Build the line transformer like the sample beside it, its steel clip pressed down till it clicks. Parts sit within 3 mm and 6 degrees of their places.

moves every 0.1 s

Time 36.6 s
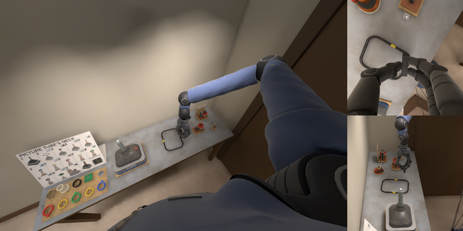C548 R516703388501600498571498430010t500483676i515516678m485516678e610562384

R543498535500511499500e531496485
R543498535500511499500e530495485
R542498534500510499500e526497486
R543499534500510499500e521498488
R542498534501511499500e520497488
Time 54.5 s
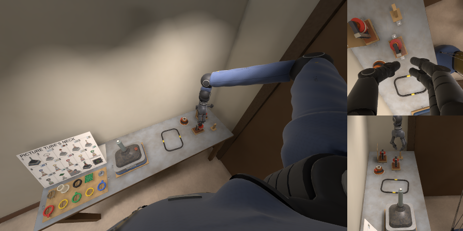C548 R552687414502600496503496400023t500476677i515522678m485521678e635554369

R499499498
hold
hold
hold
hold
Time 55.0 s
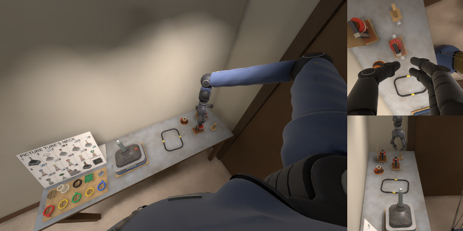C548 R552687414502600496503496400023t500476677i515522678m485521678e635554369

done
